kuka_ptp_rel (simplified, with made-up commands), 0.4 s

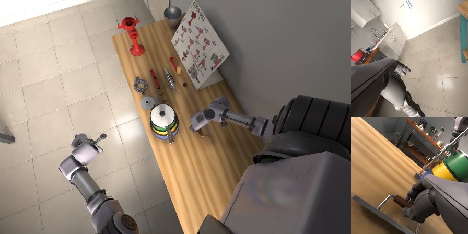R joints -27 24 96 57 -52 -72, 224 -334 38, -4 -6 -100, 54 84 -7, 15, tips 15 31 124, 22 61 125, 5 60 125, -12 42 57, -27 39 53. L joints 30 -10 45 164 39 -169, 621 46 123, 0 0 -100, -100 0 0, 96, tips 15 12 123, 26 -105 124, 5 -106 125, -16 -106 122, -40 -102 103. Torso joints 745. Base. Camera 189 -45 971, 18 -28 -94, -84 -54 0

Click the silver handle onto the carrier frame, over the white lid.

R: PTP_REL {A1 -3.52, A2 3.09, A3 -0.49, A4 25.54, A5 4.93, A6 -17.13}
R: GRIP(0.1)
R: SET_ring({ring_x -0.1, ring_y 1.0, ring_z -0.6})
R: SET_little({little_x -0.1, little_y 0.9, little_z -1.5})
